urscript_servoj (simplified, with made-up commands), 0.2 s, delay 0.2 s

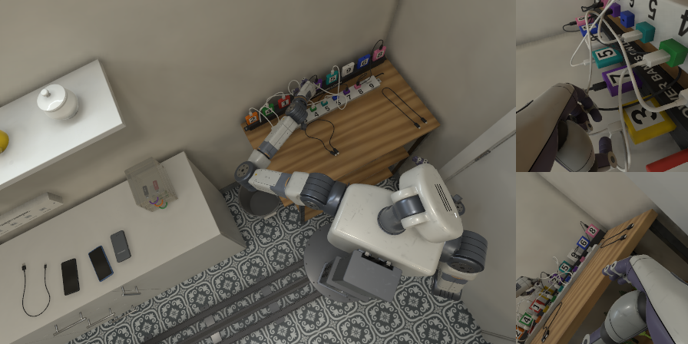R joints -14 16 -6 95 116 -49 -16, 417 -86 842, -3 100 2, 100 3 1, 96, tips 15 -12 123, 21 106 124, 4 106 125, -13 107 122, -28 104 102. L joints -5 55 1 109 14 -39 -27, 569 502 951, 55 69 -47, -78 62 0, 12, tips 17 -27 107, 17 -66 108, 7 -43 73, -10 -40 64, -22 -39 58. Torso joints 723. Base. Camera -201 157 2256, 23 25 -94, 42 -90 -13
right: servoj([-0.2437, 0.2785, -0.0996, 1.6548, 2.0186, -0.8615, -0.2712])
right: rq_move(0)
right: set_thumb([0.015, -0.012, 0.123])
right: set_index([0.021, 0.106, 0.124])
right: set_middle([0.004, 0.106, 0.125])
right: set_ring([-0.013, 0.107, 0.122])
right: set_little([-0.028, 0.104, 0.102])
left: servoj([-0.0884, 0.9669, 0.0194, 1.9082, 0.2497, -0.6773, -0.4763])
left: rq_move(223)
left: set_thumb([0.017, -0.027, 0.107])
left: set_index([0.017, -0.066, 0.108])
left: set_middle([0.007, -0.043, 0.073])
left: set_ring([-0.010, -0.040, 0.064])
left: set_little([-0.022, -0.039, 0.058])
set_torso([0.723])
set_base([0.000, 0.000, 0.0000])

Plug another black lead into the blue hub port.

right: servoj([-0.2435, 0.2780, -0.0996, 1.6535, 2.0189, -0.8620, -0.2720])
left: servoj([-0.1277, 1.0065, 0.1173, 2.1071, 0.5263, -0.9683, -0.3081])
left: rq_move(228)
left: set_thumb([0.017, -0.029, 0.106])
left: set_index([0.017, -0.065, 0.107])
left: set_middle([0.007, -0.043, 0.074])
left: set_ring([-0.010, -0.040, 0.066])
left: set_little([-0.022, -0.039, 0.060])
set_base([0.000, 0.000, -0.0001])
